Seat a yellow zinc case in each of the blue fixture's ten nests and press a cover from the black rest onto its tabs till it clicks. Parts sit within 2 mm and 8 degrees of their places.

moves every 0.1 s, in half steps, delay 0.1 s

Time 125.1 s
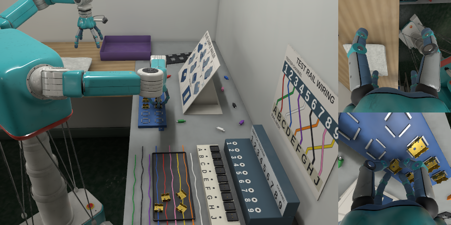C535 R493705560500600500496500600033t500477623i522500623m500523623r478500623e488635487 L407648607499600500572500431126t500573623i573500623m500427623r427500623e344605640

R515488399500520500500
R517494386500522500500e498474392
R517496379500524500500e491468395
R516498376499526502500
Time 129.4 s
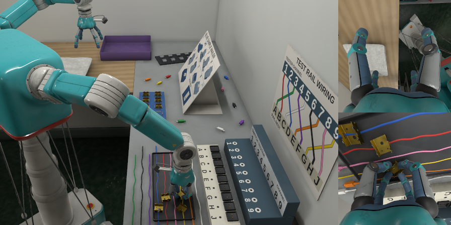C535 R516712429500600500580500560023t500482624i517500622m500519623r484500623e463608423 L407648607500600500572501431126t500573623i573500623m500427623r427500623e344605640

R498470503500498500500t500506497i495500498m500492497r505500498
R492456519500490500500
R484452542500482500500
R474466574500478500500
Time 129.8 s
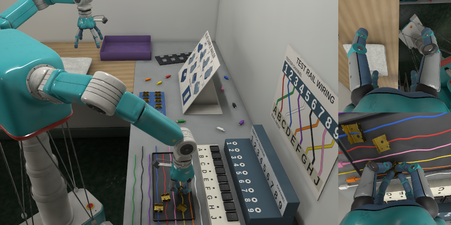C535 R515705433500600500576500565022t500483623i510500620m500519623r491500619e459604422 L407648607499600500572501431126t500573623i573500623m500427623r427500623e344605640

R467484603500476500500
R465496616499476502500
R464498621499474502500
R461498621502472501500
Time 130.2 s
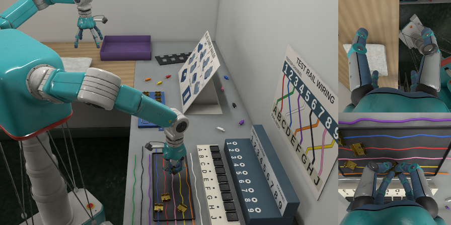C535 R507702455500600499563501578022t500483623i510500619m500519623r492500619e461604423 L407648607499600500572501431126t500573623i573500623m500427623r427500623e344605640

R460498620502472501500
R461498621500472500500
R461500621500470500500
R461500621502470501500e552542548
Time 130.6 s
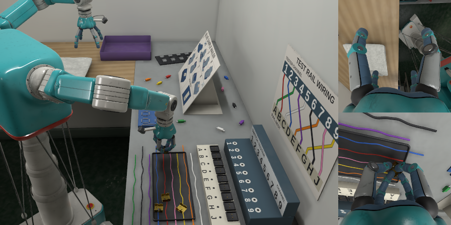C535 R499702483500600500545500590022t500484623i510500619m500519623r492500619e469613429 L407648607500600500572501431126t500573623i573500623m500427623r427500623e344605640

R461498621502472501500e555542561
R463496622500472500500
R461498621500472500500
R461498621500472500500
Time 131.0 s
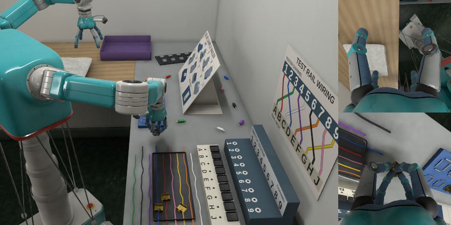C535 R490702510500600500524500597022t500484623i510500619m500519623r492500619e481623445 L407648607500600500572501431126t500573623i573500623m500427623r427500623e344605640

R461498621500474500500
R463498615501474498500
R466498607503476499500
R471504586502480501500
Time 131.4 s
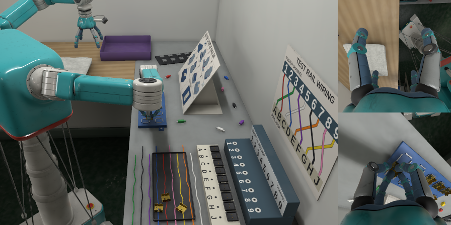C535 R481702536500600500503500600022t500484623i510500619m500519623r492500619e488632468 L407648607500600500572501431126t500573623i573500623m500427623r427500623e344605640

R479510563500484500500
R488514533
R495514511
R497508501
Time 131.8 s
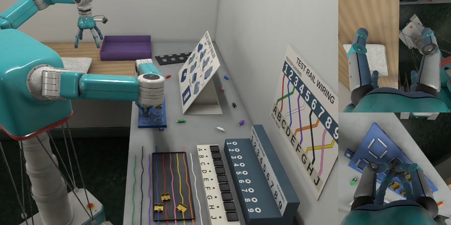C535 R477705548500600500494500600022t500484623i510500619m500519623r492500619e488636478 L407648607499600500572501431126t500573623i573500623m500427623r427500623e344605640

hold
hold
hold
hold
Rt500505498m500491496
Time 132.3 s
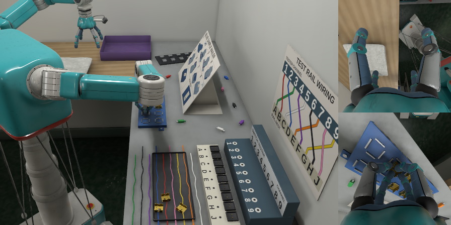C535 R477706548500600500494500600022t500484623i510500619m500519623r492500619e488636478 L407648607499600500572501431126t500573623i573500623m500427623r427500623e344605640

hold
R499498497
hold
hold
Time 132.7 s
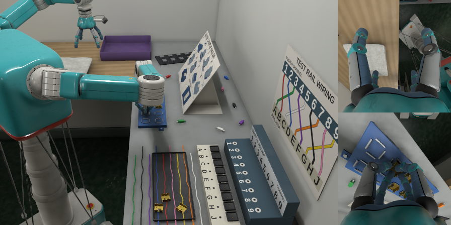C535 R477706548500600500495500600022t500483623i510500619m500518623r492500619e488636478 L407648607499600500572501431126t500573623i573500623m500427623r427500623e344605640

hold
R499502497500498500500
R499508497500496500500
R499508497
R498506499
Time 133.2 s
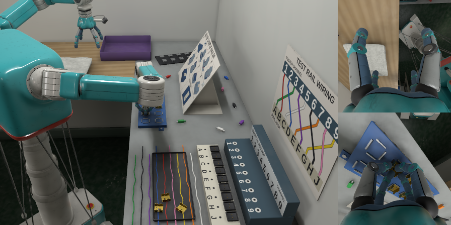C535 R478707547500600500493500600022t500483623i510500619m500518623r492500619e488637477 L407648607499600500572501431126t500573623i573500623m500427623r427500623e344605640

R498504499
R498504499
hold
hold
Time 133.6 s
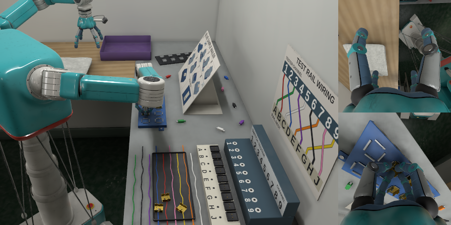C535 R477709548500600500493500600022t500483623i510500619m500518622r492500619e488638478 L407648607500600500572501431126t500573623i573500623m500427623r427500623e344605640

Rt500504498m500494498
Rt500501499m500498499
Rt500499500i501500500m500501500r499500500
Rt500498500i502500500m500502500r498500500
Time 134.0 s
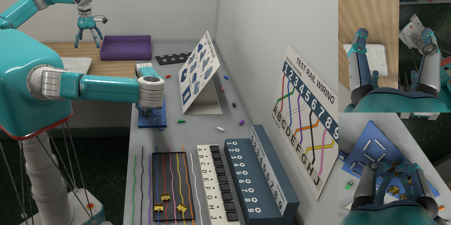C535 R477709548500600500493500600024t500482623i510500619m500519622r491500619e488638477 L407648607499600500572501431126t500573623i573500623m500427623r427500623e344605640

Rt500497500i504500500m500503500r496500500
Rt500496500i505500500m500504500r495500500
hold
Rm500504501
R498494499m500504501
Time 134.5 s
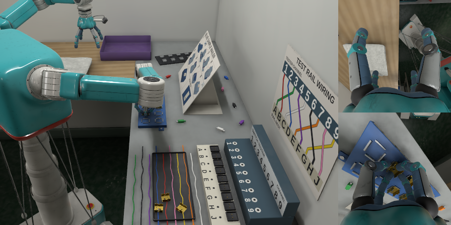C535 R477709547500600500493500600030t500478623i515500619m500521622r487500619e488638477 L407648607499600500572501431126t500573623i573500623m500427623r427500623e344605640

R498484499i502500502m500501501r497500502
R500472493500504500500i505500503m500499501r494500503e501480491
R504470469500528500500i506500503r493500503e501472467
R510476439500554500500r494500502
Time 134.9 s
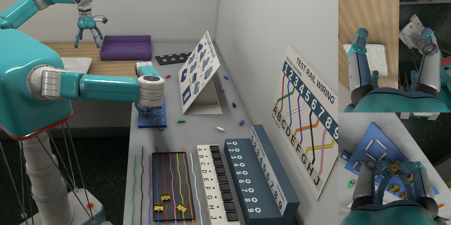C535 R478705546500600500497500600033t500478623i518500622m500524623r483500621e488634474 L407648607500600500572500431126t500573623i573500623m500427623r427500623e344605640

R516486409500568500500i503500501
R520492388500574500500
R521496379500578500500
R521496376500582500500
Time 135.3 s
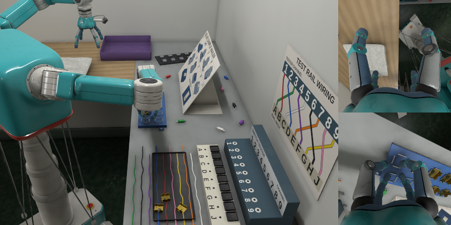C535 R482703525500600500548500588032t500478623i522500623m500523623r478500623e484627452 L407648607499600500572501431126t500573623i573500623m500427623r427500623e344605640

R521496376498586499500i501500500
R522498375498588499500
R524498376500588500500r499500501
R524498376500590500500
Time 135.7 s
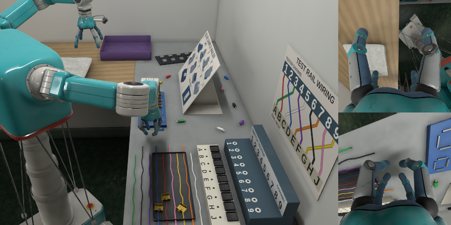C535 R487703501500600500588500547032t500478623i522500623m500523623r478500623e476618436 L407648607499600500572501431126t500573623i573500623m500427623r427500623e344605640

R522496378500590500500
R524496376500590500500
R524498376500588500500
R522498375500586500500
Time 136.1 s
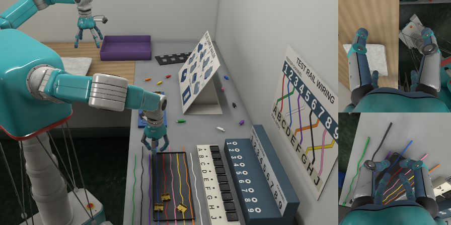C535 R493703470500600500596500471032t500478623i522500623m500523623r477500624e459603423 L407648607499600500572501431126t500573623i573500623m500427623r427500623e344605640

R522496378500582500500e461472483
R522496378500580500500e468482486
R522498382500578500500e480488491
R520502393498572499500e489496495
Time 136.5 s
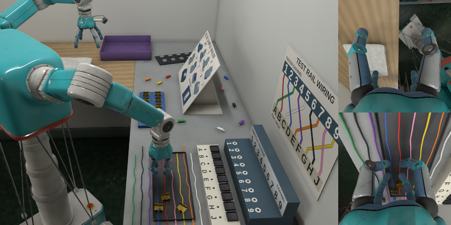C535 R499703443500600501560501420032t500478623i522500623m500523623r477500624e452598420 L407648607499600500572501431126t500573623i573500623m500427623r427500623e344605640

R517508415498562499500
R511514437500548500500
R506516466500526500500
R501516488
